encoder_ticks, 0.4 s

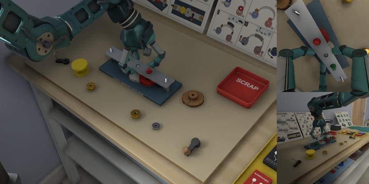R joints 27 22 65 -38 -74 -107, 438 -261 61, -3 1 -100, 8 100 1, 48, tips 0 -31 141, 30 17 142, -27 15 141. Torso joints 813. Base. Camera -441 -454 894, 67 16 -72, 13 -99 -9
2361,2294,2787,1614,1204,828,48,0,-31,141,30,17,142,-27,15,141,813,0,0,2048

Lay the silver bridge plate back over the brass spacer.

2360,2294,2779,1611,1211,834,33,0,-31,142,26,15,141,-26,15,141,813,0,0,2048
